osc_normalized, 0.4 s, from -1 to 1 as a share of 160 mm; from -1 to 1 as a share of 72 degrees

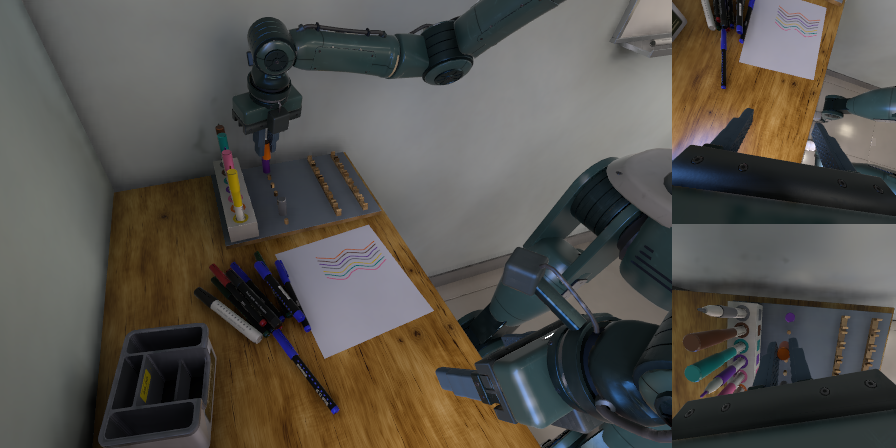R 434 -522 98, 5 -26 -96, -98 -19 0, 15. L 373 -1 131, 0 -50 -87, -100 2 -1, 80. Base. Camera 603 86 501, -34 -63 -70, -89 45 4

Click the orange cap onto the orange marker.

[0.179, 0.446, 0.383, 0.000, -0.003, -0.006, 1.00, 0.000, 0.000, 0.000, 0.000, 0.000, 0.000, -0.45, 0.000, 0.000, 0.000]
